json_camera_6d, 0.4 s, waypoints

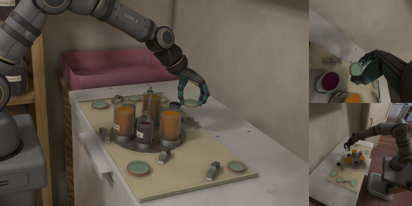R 108 -5 1168, -5 92 39, 99 -1 14, 39, tips 12 14 105, 18 65 105, 3 64 105. Base. Camera 562, 5 -92 -39
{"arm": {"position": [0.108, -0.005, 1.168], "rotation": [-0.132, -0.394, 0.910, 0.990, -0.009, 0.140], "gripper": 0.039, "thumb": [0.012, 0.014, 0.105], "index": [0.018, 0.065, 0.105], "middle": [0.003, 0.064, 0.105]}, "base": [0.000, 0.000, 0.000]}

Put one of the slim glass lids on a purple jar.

{"arm": {"position": [0.057, -0.025, 1.188], "rotation": [-0.158, -0.390, 0.907, 0.986, -0.015, 0.165], "gripper": 0.024, "thumb": [0.014, 0.030, 0.102], "index": [0.017, 0.053, 0.103], "middle": [0.003, 0.059, 0.104]}, "base": [0.000, 0.000, 0.000]}
